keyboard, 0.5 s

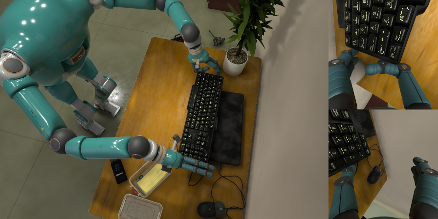R 104 891 187, 84 50 -19, 44 -85 -29, 126, tips 0 -73 146, 12 74 147, -12 74 147. L 172 979 638, 35 91 -22, -93 37 8, 28, tips 0 -20 104, 12 -63 148, -12 -66 147. Camera 1037, -1 91 42, 100 2 0

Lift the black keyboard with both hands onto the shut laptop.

R> d51 f31 s10 k2 e2 l9 thumb 0 -1 0 L> d58 f35 s14 x15
